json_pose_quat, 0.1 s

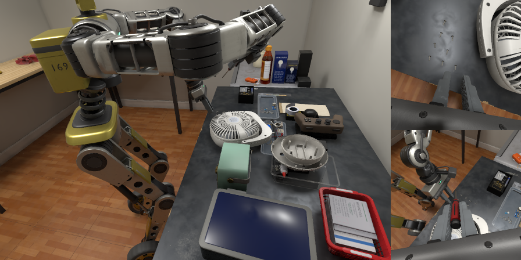R 470 -111 1024, -15 70 -70, 95 29 9, 14. L 408 2 800, 38 -18 -91, -31 -95 6, 19. Base. Camera 179 -799 1271, 16 81 -57, 97 -25 -8
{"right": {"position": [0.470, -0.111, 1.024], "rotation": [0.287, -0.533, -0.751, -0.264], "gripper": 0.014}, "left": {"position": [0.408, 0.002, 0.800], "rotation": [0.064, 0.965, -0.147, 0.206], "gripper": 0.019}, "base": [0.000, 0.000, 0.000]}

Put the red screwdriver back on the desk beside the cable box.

{"right": {"position": [0.470, -0.110, 1.024], "gripper": 0.000}, "left": {"position": [0.386, 0.016, 0.820], "rotation": [0.074, 0.979, -0.025, 0.190]}}
